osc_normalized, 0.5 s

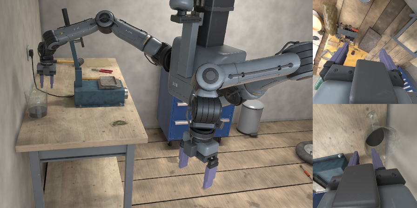R 509 -652 181, 7 -2 -100, 93 -37 7, 39. L 423 435 297, 0 0 -100, 0 -100 0, 94. Base. Camera 955 905 837, -56 -71 -43, -81 58 8

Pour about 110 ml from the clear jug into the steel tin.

[0.001, -0.001, -0.062, 0.000, 0.000, 0.000, 0.17, 0.000, 0.000, 0.000, 0.000, 0.000, 0.000, -1.00, 0.000, 0.000, 0.000]
